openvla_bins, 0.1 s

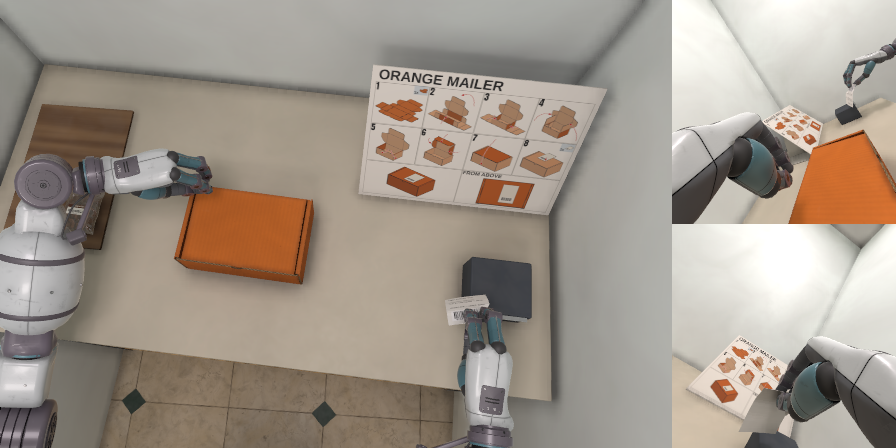R 234 167 826, 10 -55 83, 10 -82 -56, 0, tips 22 52 152, 30 66 154, 6 67 153. L -256 -72 918, 54 12 83, -79 41 46, 0, tips 21 -50 153, 30 -64 154, 6 -63 154. Base. Camera 1895, 0 -31 -95

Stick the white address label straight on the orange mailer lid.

108 121 127 130 128 129 0 128 128 128 128 128 128 128 128 128 128 128 128 128 128 128 0 128 128 128 128 128 128 128 128 128 128 128 128
